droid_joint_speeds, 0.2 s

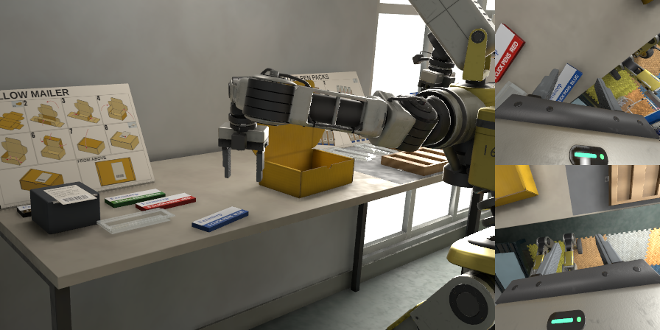R joints 147 68 -114 135 -64 93 60, 296 -239 223, 17 1 -99, 7 -100 0, 65. L joints 119 70 -120 107 -79 79 -22, 421 330 100, 7 -10 -99, -83 -56 0, 69. Torso joints 305. Base. Camera -579 1168 474, 74 -63 -26, -64 -77 4

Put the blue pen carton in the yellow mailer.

[0.00, 0.00, 0.00, 0.00, 0.00, 0.00, 0.00, 0.41, 0.01, 0.18, 0.02, -0.16, -0.06, 0.32, -0.95, 0.37, 0.000, 0.000, 0.000, 0.00]
